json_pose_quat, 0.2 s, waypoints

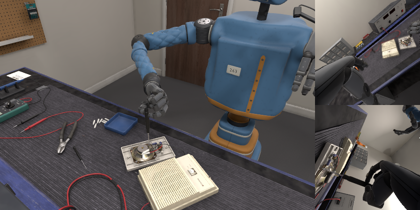R 657 -181 140, 99 3 -10, 0 96 27, 0, tips 16 34 108, 25 55 109, 6 45 64, -14 43 56. L 439 201 280, 0 0 -100, -100 0 0, 96, tips 17 13 122, 29 -106 123, 6 -107 125, -18 -107 121. Camera 1105 159 548, -69 -46 -55, -55 83 0
{"right": {"position": [0.657, -0.181, 0.140], "rotation": [0.663, 0.090, 0.736, 0.103], "gripper": 0.000, "thumb": [0.016, 0.034, 0.108], "index": [0.025, 0.055, 0.109], "middle": [0.006, 0.045, 0.064], "ring": [-0.014, 0.043, 0.056]}, "left": {"position": [0.439, 0.201, 0.280], "rotation": [0.001, 0.707, -0.707, -0.001], "gripper": 0.096, "thumb": [0.017, 0.013, 0.122], "index": [0.029, -0.106, 0.123], "middle": [0.006, -0.107, 0.125], "ring": [-0.018, -0.107, 0.121]}}

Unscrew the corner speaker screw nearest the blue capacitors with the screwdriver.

{"right": {"position": [0.658, -0.181, 0.138], "rotation": [0.661, 0.057, 0.738, 0.128], "thumb": [0.020, 0.047, 0.102], "index": [0.024, 0.042, 0.100], "ring": [-0.013, 0.043, 0.056]}}
